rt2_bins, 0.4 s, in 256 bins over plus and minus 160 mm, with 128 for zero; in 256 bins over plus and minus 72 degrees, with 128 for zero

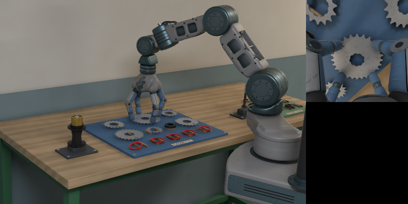R 591 -151 26, 0 0 -100, 84 -54 0, 90, tips 0 -55 158, 55 0 157, 0 54 157, -53 0 158. Base. Camera -258 1447 605, 44 -85 -28, -88 -47 5

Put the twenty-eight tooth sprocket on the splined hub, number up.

0 131 153 157 128 128 129 136 128 128 128 128 128 128 128 128 128 128 128 128 128 128 128
